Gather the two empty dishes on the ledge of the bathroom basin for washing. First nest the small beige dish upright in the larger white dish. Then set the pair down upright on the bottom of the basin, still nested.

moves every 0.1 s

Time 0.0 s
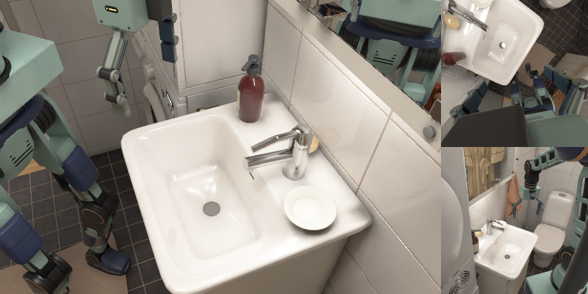C547 R470596371500600500461500408138e394490397

R500500500500500500460
R502502501500498500460
R505505503499495499460
R509509506497491499460
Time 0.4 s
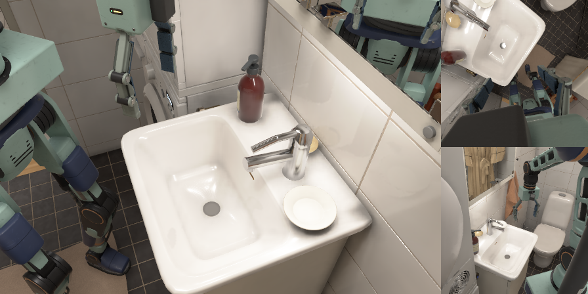C547 R472598373501600498468499405101e396490397

R513513508496488499460
R516516509496485498460
R517517510496483498460
R517517511496482497460
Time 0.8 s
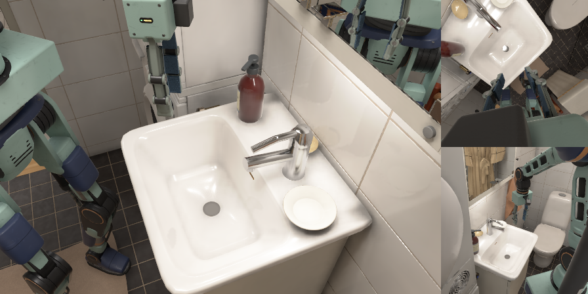C547 R478605376504600493488494401050e400492396

R518518511496482497460
R518518511496482497500
R519518510496482496500
R518518510497483496500
